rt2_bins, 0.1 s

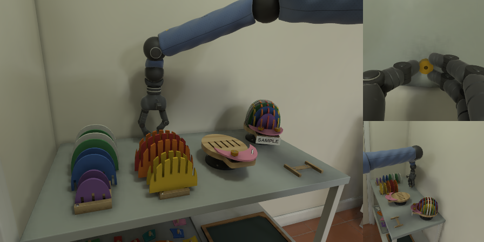R 950 -179 850, 2 -1 -100, 50 87 0, 12, tips 0 -17 176, 15 17 178, -15 17 178. Camera 266 432 1216, 62 -72 -32, -75 -66 5

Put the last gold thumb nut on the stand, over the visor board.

0 118 127 131 128 128 128 255 128 128 128 128 128 128 128 128 128
